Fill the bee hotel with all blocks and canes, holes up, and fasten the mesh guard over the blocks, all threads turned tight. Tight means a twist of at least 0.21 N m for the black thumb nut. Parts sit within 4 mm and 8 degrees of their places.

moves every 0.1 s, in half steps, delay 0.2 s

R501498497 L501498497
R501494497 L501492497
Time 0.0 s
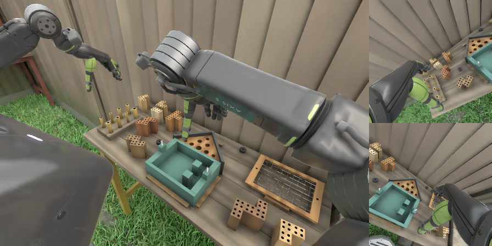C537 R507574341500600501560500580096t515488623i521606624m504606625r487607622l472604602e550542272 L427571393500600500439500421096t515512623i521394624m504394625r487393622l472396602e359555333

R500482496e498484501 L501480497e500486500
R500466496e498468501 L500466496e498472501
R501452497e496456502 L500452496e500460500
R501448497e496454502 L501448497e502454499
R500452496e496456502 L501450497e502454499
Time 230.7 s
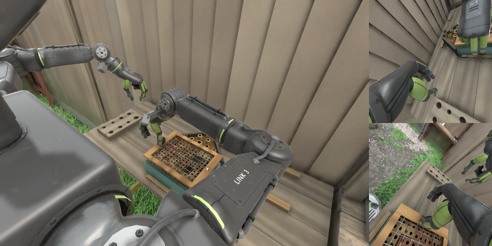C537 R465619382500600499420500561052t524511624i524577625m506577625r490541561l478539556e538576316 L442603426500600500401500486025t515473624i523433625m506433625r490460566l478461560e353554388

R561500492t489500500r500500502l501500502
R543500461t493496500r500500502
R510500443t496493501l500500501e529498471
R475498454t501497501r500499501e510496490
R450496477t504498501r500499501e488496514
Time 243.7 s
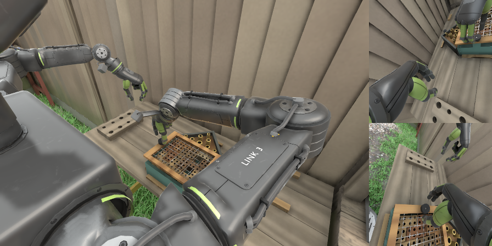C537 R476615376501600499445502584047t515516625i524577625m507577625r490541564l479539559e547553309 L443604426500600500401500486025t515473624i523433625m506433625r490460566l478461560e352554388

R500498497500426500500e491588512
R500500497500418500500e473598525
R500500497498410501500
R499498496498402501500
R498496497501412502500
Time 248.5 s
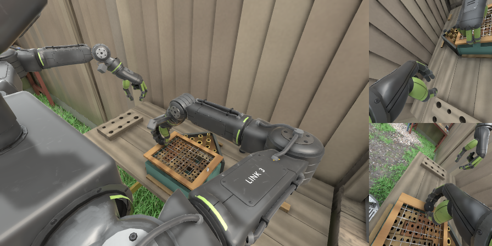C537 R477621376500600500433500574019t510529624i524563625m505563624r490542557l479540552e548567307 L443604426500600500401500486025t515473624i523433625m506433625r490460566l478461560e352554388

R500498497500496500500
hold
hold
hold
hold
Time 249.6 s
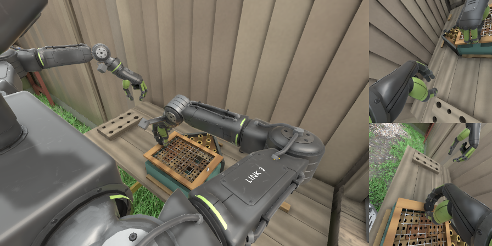C537 R477621376500600499454501589019t511529624i525563625m506563625r489543556l478542551e548567308 L443604426500600500401500486025t515473624i523433625m506433625r490460566l478461560e352554388

R498496497502520499500t516532487i496484494
hold
Rt519532487
hold
Rt513525491i497488496m500489495
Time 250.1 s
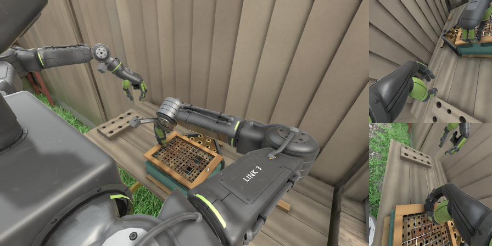C537 R477621376500600500467500594020t510529624i525563625m506564625r489543556l478542551e547567308 L443604426500600500401500486025t515473624i523433625m506433625r490460566l478461560e352554388

Rt505508499i499496499m500496499
Rt500499500i500501500m500501500
Rt500497500i500503500m500503500
Rt501496500i500505500m500505500
Rt504487500i500515500m500514500r500500503l501498502
Rt506486500i499512500m500511500r500499504l500499503
Rt505492500i499508500m500507500r500498507l501498505
Rt503499500r500499504l500499503
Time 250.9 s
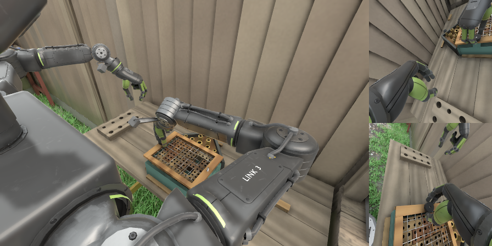C537 R476621376500600500468500595039t511520624i525573625m506574625r490542558l478541552e547567309 L442604426500600500401500486025t515473624i523433625m506433625r490460566l478461560e352554388

R500496497r500501503
R500492497r500500502l501500502
R500486497l501500502
R503478498r500500502
R510468500r500500502l500500502e506478495
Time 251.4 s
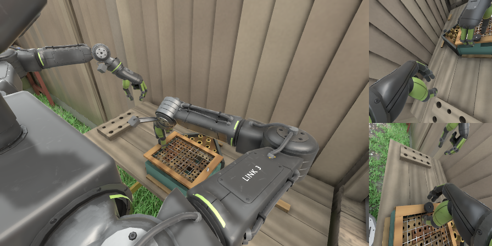C537 R477619376500600500468500595047t515516624i524577625m506578625r490541564l478539557e547567309 L443604426500600500401500486025t515473624i523433625m506433625r490460566l478461560e352554388

R538464504500502500500e517470482
R573466511500506500500r500499501
R597486513498506501500
R610504518501506502500
R613518518500506500500
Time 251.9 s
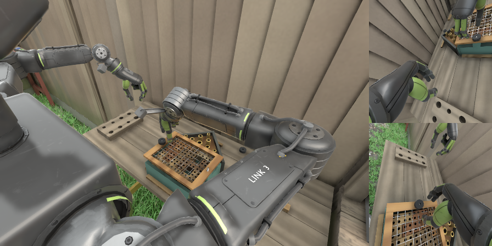C537 R487612378501600500470500596047t515516624i524577625m506578625r490541566l478539559e552561302 L442604426500600500401500486025t515473624i523433625m506433625r490460566l478461560e352555388

R613522518500508500500
R610522518500508500500e516508468
R612524517500508500500
R609522516502508499500
R611524515502508499500
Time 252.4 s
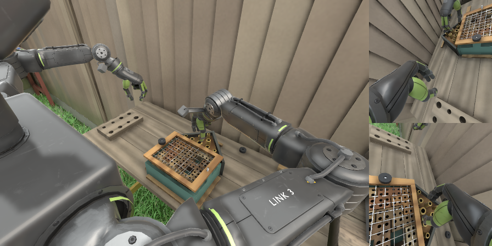C537 R522618383499600499477501597047t515516624i524577625m506578625r490540566l478539559e558565291 L443603426500600500401500486025t515473624i523433625m506433625r490460566l478461560e352555388

R612522517500508500500
R610524518500506500500
R608530517502506499500
R601538515502506499500
R581554512500504497500
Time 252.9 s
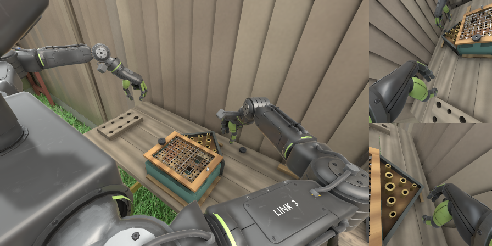C537 R549625388499600499483500599047t515516624i524577625m506578625r490540566l478539559e558571290 L443604426500600500401500486025t515473624i523433625m506433625r490460566l478461560e352555388

R555564507500504497500e479532525
R526554501e484524519
R506534498
R500514497
hold
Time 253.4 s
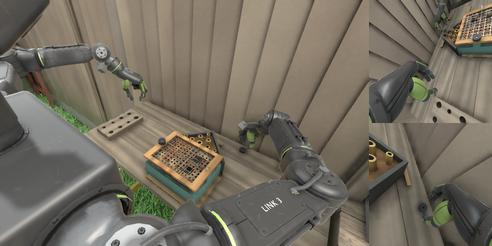C537 R565639391499600500487500599047t515516624i524577625m506578625r490540566l478539559e554578295 L443604426500600500401500486025t515473624i523433625m506433625r490460566l478461560e352554388

hold
hold
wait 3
R498496497
hold
hold
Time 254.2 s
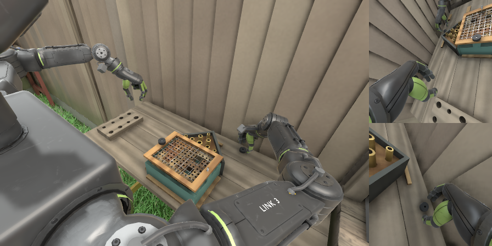C537 R565640391500600500487500599047t515516624i524577625m506578625r490540566l478539559e554579295 L443604426500600500401500486025t515473624i523433625m506433625r490460566l478461560e352554388

hold
R497512500t500505500i500496500m500495500
R494526502
R494528499i500496500
R498520497t500504500i500496500m500495500
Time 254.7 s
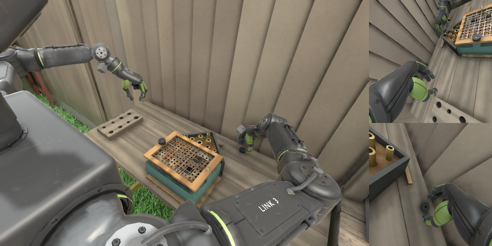C537 R565643391500600500487500599041t515519624i524574625m506574625r490540566l478539559e553580296 L443604426500600500401500486025t515473624i523433625m506433625r490460566l478461560e352554388

R499510496i500496500
Rt500503500i500496500m501495500
R500498497t500503500i500496500m501495500
Rt500504500i500496500m500495500
Ri500496500m500495500
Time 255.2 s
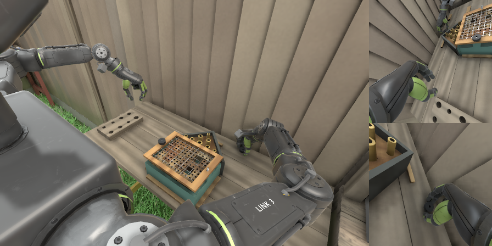C537 R565646391500600500487500599029t515524624i524568625m507566625r490540566l478539559e552582297 L443604426500600500401500486025t515473624i523433625m506433625r490460566l478461560e352554388

R499496498t500504500i500496500m500495500
R499486498t500499500i500496500m500501500
R499474496501498502500i500496500m500501499
R494454489501492502500i500496500m500501499
R485438479500486500500t500504500i499500500m500498500
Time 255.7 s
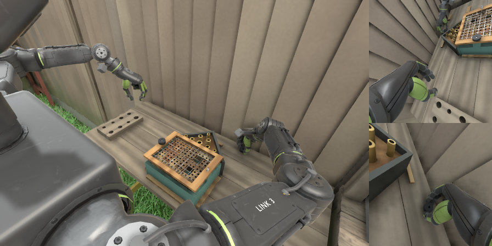C537 R564644391500600500486500599025t515524624i524563625m506565625r490540566l478539559e553581296 L443604426500600500401500486025t515473624i523433625m506433625r490460566l478461560e352554388

R467426462500478500500t500508499i499500500m500497500r500500498l501500499e528462464
R452424446500472500500t500507499r500500497l501500497
R440434433500468500500i500498499m500497499
R432442426500464503500t501505499i500497499m500496499r500500497
R429452421500462503500t501506499r500500497l500500498
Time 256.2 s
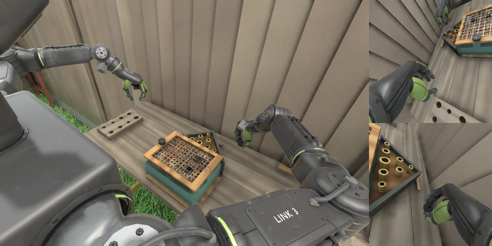C537 R554626381501600501465500594023t515526624i524564626m507565626r490540563l479539557e560573284 L442604426500600500401500486025t515473624i523433625m506433625r490460566l478461560e352555388

R428456419498460501500t501507498i499497499m499495498l500501498e515486449
R426460418498462501500t500508498i499496499r500500497l501501498e513482453
R425462419500462503500l501501498e509486458
R424466417500464503500r500501497l500501498e507488460
R427470422498470501500l500500498
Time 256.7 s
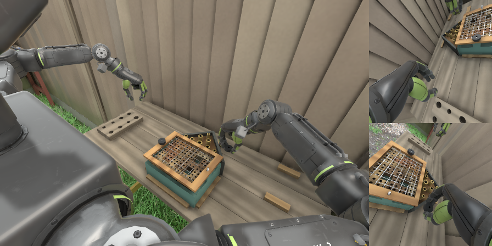C537 R534614359500600501434500575022t515526624i523563625m506563625r490540560l479540554e564568269 L443604426500600500401500486025t515473624i523433625m506433625r490460566l478461560e352554388

R440490433498476501500
R452506449500482503500r500501498l500501498
R473518470
R492520489498498501500
R498512497t499508498r500502499
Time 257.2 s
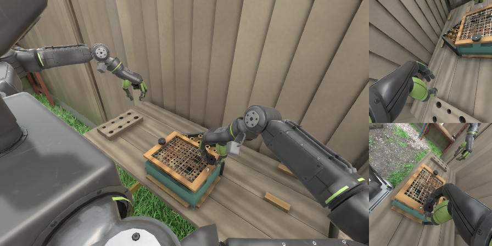C537 R519613344500600500421500561022t515526624i523563625m506563625r490542557l478542551e565568261 L443604426500600500401500486025t515473624i523433625m506433625r490460566l478461560e352555388

R499504498
hold
hold
hold
hold
R498500497504500499500
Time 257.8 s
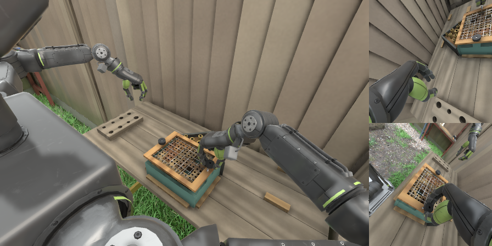C537 R519615344500600500421500561022t514526624i523562625m506564625r490543556l478542551e565569262 L443604426500600500401500486025t515473624i523433625m506433625r490460566l478461560e352555388

R495502496512500499500
R494504495513500500500
R495508494507500500500
R499510496
R500510497
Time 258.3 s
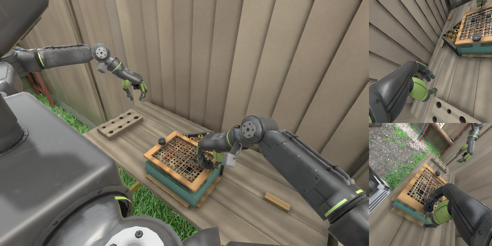C537 R518617343500600507421496561022t514526624i523562625m506564625r490543556l478542551e565570259 L443604426500600500401500486025t515473624i523433625m506433625r490460566l478461560e352555388

R500510500
R499510498
R500506497
hold
R500500497
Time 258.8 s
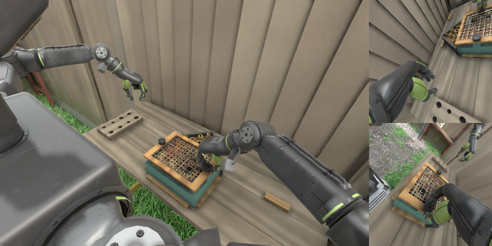C537 R518619344500600507421496561022t514526624i523562625m506564625r490543556l478542551e565571258 L443604426500600500401500486025t515473624i523433625m506433625r490460566l478461560e352555388

hold
Ri500497499
R500500500496500501500t500504499i500499499m500498499
R498500501488500501500t500499500i500501500m500501500
R498500504490500500500t500498500i500503500m500503500
R495498506494500499500t500496500i500505500m500505500
R480496503t500490500i500513500m500512500r500498502l500499502
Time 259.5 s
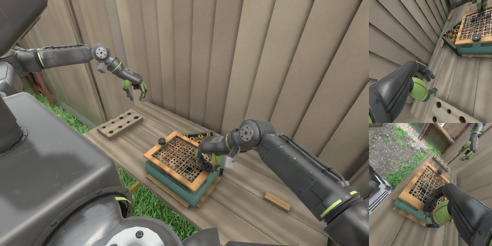C537 R518619344500600501421499561024t515524624i524563625m506564625r490543556l478542551e565571262 L443604426500600500401500486025t515473624i523433625m506433625r490460566l478461560e352555388

R455496493t500490500r500499504l500499503
R445496503t500493499m500508500r500498507l501498506e497496530
R453496527i500503500l500499504e494496549
R481498544t500502500r500500504
R511500549t497506500r500500502l500500502
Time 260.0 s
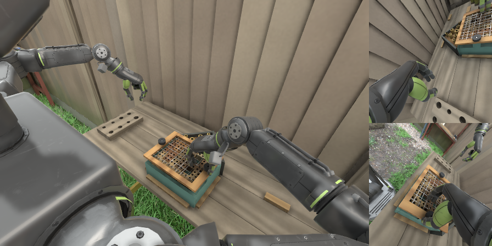C537 R509619345500600500421500561054t517507624i524576625m506577625r490541561l478540555e564571269 L443603426500600500401500486025t515473624i523433625m506433625r490460566l478461560e352554388

R541498535t492507500r500500502
R561500505
R552502469t490496500r500499502l501500501
R527502445t495493501
R491498447t498494501l500500501
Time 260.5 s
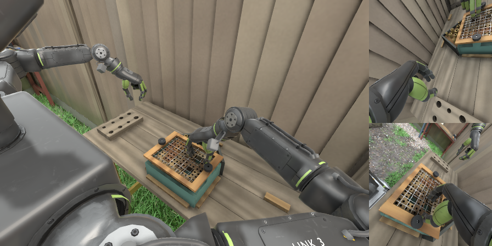C537 R515619353500600500421500561042t514520623i524577625m506577625r490541565l478540558e564571269 L442604427500600500401500486025t515473624i523433625m506433625r490460566l478461560e353555388

R459496465t501497501l500499501
R450498497t504502500
R457500529t505506500e495498546
R480498547t504510500e494496549
R513498550t499511500
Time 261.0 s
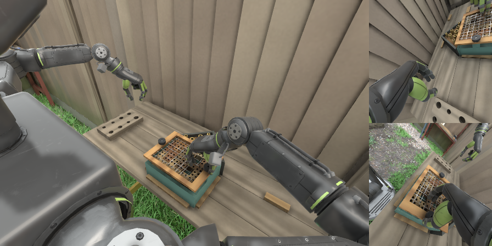C537 R509619345500600500421500561055t514507624i524577625m506577625r490540566l479539559e564571269 L443603426500600500401500486025t515473624i523433625m506433625r490460566l478461560e352554388

R539500533t494507499
R556500501t493502499
R546500471t496499500
R522500449t498494501
R489498448t500494501
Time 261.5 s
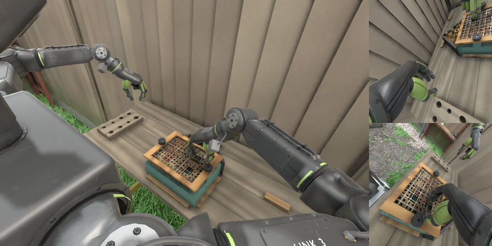C537 R515619352500600500421500561039t514523623i524577625m506577625r490540566l479539559e564571269 L442604427500600500401500486025t515473624i523433625m506433625r490460566l478461560e352554388

R460498463t505494501
R448498494t507499501
R451498529t508504500e494500549
R477498547t504507500e492500553
R511498552t500509499e493502540
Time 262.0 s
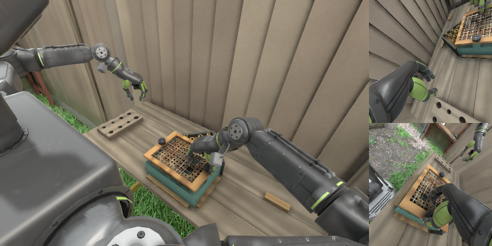C537 R509620345500600500421500561054t515509625i524577625m506577625r490540566l479539559e564571269 L443603426500600500401500486025t515473624i523433625m506433625r490460566l478461560e352554388

R538498534t494507500e498498514
R555500504
R546500471t493497500
R523500448t495492501
R491500447t499490501
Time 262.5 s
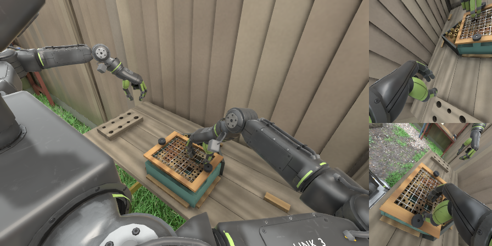C537 R516619352500600500421500561037t514525623i524577625m506577625r490540566l479539559e564571269 L443604427500600500401500486025t515473624i523433625m506433625r490460566l478461560e352554388

R460498463t505492501
R448498494t507497500
R453498527t507503500
R477498547t504507500
R509498553t500510500
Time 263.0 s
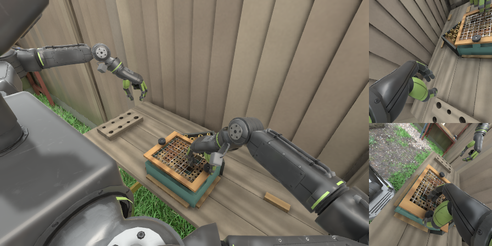C537 R509620345500600500421500561055t515507624i524577625m506577625r490540566l479539559e564572269 L443603426500600500401500486025t515473624i523433625m506433625r490460566l478461560e352555388

R538498534t494508500
R555500504t492502500
R549500471t492497500e507494462
R526500448t495492501e509490448
R505500446t498491501
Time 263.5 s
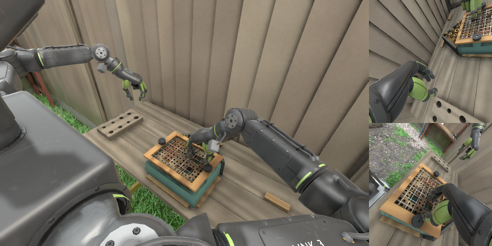C537 R515619353500600500421500561038t516525623i524577625m506577625r490540566l479539559e564572269 L442604427500600500401500486025t515473624i523433625m506433625r490460566l478461560e352554388

R494498462t504492501
R495498484t504496500
R499498496t503500500
hold
Rt501502500
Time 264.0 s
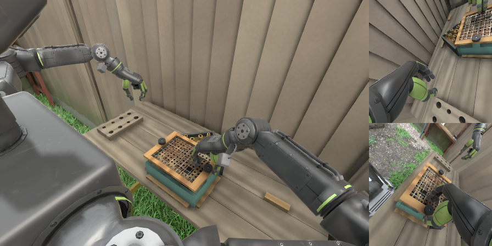C537 R516620343500600500421500561048t513514624i524577625m506577625r490540566l479539559e565571262 L442603426500600500401500486025t515473624i523433625m506433625r490460566l478461560e352555388

hold
hold
R496498498
R476498498
R456498501
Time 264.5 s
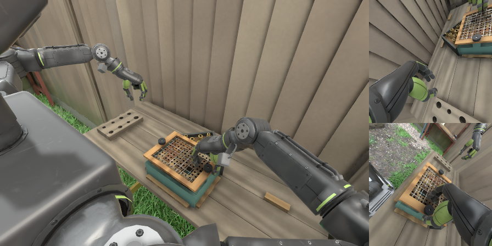C537 R516620344500600500421500561047t515516624i524577625m506577625r490540566l479539559e565571262 L443604426500600500401500486025t515473624i523433625m506433625r490460566l478461560e352555388

R454498519
R465498536501498502500t500504500
R493498548t498506500
R523500545t496506499
R547500520t494502499
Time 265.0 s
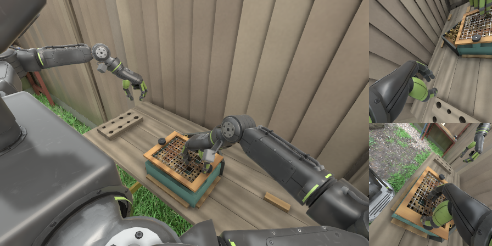C537 R507620349500600500420500560048t519515625i524577625m506577625r490540566l479539559e563572272 L443603426500600500401500486025t515473624i523433625m506433625r490460566l478461560e352554388

R553500488t496499500
R535500459t499496501
R507498445t501496501e507492455
R475498456e504492475
R452498476t506499500e500498503
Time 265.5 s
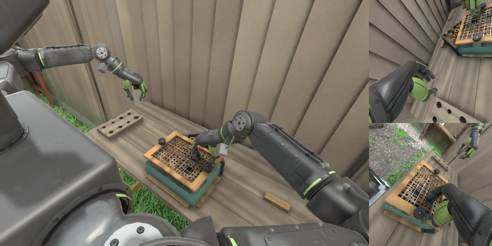C537 R516620347500600501420499560046t510516624i524577625m506577625r490540566l479539559e564572265 L443604426500600500401500486025t515473624i523433625m506433625r490460566l478461560e352555388

R449498508t507503500e497500532
R457498537t506507500
R481498552t502508500
R505498551t498508499
R531498532
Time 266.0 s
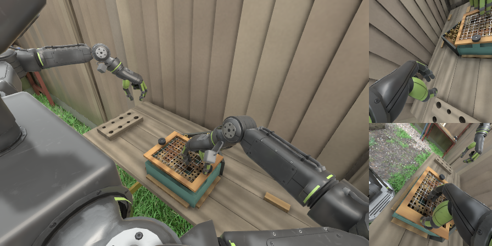C537 R507620349500600500420500560048t520514625i524577625m506577625r490540566l479539559e563572273 L443603426500600500401500486025t515473624i523433625m506433625r490460566l478461560e352555388

R547498510t497500500
R550498483
R541498462t498497500
R522498446
R504500442500494500500
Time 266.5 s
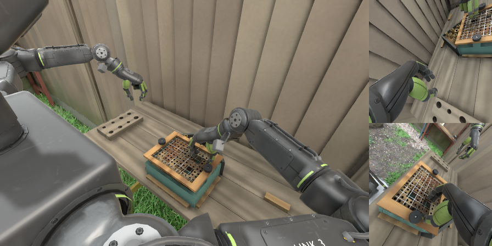C537 R517620353499600500420499560045t516517624i524577625m506577625r490540566l479539559e564572269 L443604426500600500401500486025t515473624i523433625m506433625r490460566l478461560e352555388

R500500463500464500500
R500500487499432498500e495502544
R500500500500416500500e491500569
R498498501500414500500
R499498498500414500500
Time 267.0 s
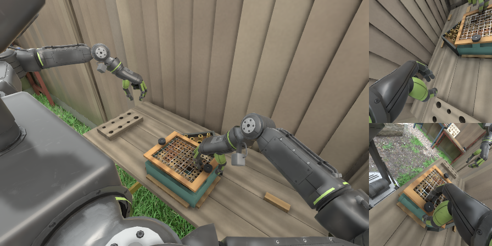C537 R518620343500600500404500529046t515516624i524577625m506577625r490540566l479539559e564573271 L443603426500600500401500486025t515473624i523433625m506433625r490460566l478461560e352554388

R498496497500414500500
R498498497500414500500
R500498497502420499500e474490566
R500498497500452500500
R500498497500484500500
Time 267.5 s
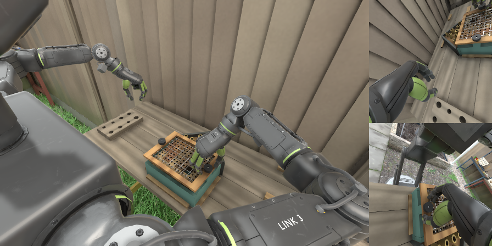C537 R518620344499600500413499451046t515516624i524577625m506577625r490540566l479539559e558573290 L442604426500600500401500486025t515473624i523433625m506433625r490460566l478461560e352555388

hold
hold
hold
hold
R500500500t500505500i500496500m500496500
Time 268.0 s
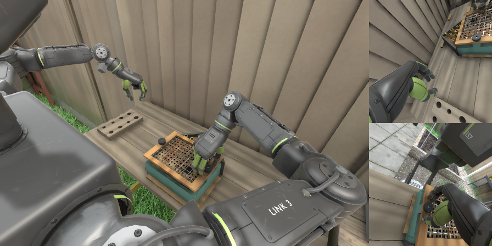C537 R518620344499600500421500439046t515516624i524577625m506577625r490540566l479539559e557573292 L443604426500600500401500486025t515473624i523433625m506433625r490460566l478461560e352555388

R502502499
Ri500496500m500496500
Rt500503500i500496500m500496500
Rt500503500m500496500
Rt500503500i500496500m500496500
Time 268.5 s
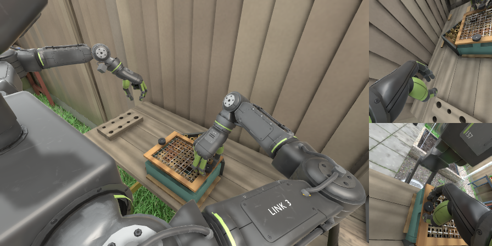C537 R518621344499600500421500439038t515520624i524573625m506573625r490540566l479539559e557573292 L442604426500600500401500486025t515473624i523433625m506433625r490460566l478461560e352555388

Rt500503500i500496500m501496500
R500498497500508500500t500503500m501496500
R500498497500546500500t500503500i500496500m500496500
R499500496499588498500t500498500i500496500m500496500
R502500496500606500500m500496500e530502410
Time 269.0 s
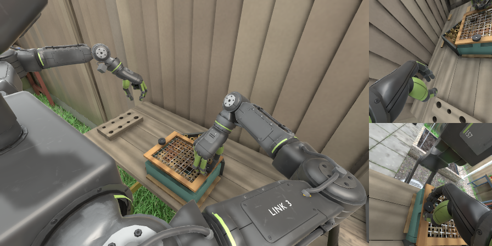C537 R518621344500600500417500445027t515525624i524567625m507567625r490540566l479539559e558573289 L442604426500600500401500486025t515473624i523433625m506433625r490460566l478461560e352555388

R502498496500610500500i500501500m500496500
R502498496500612500500t500506499i499498499m500498499
R502498499502608499500t501518496i499493498m499492496r500500498l500501498
R503498500503586500500t502528491i498487496m499486493r500500497l501500497e510482433
R502498499501562502500t503528490i498486495m499485493l501501497
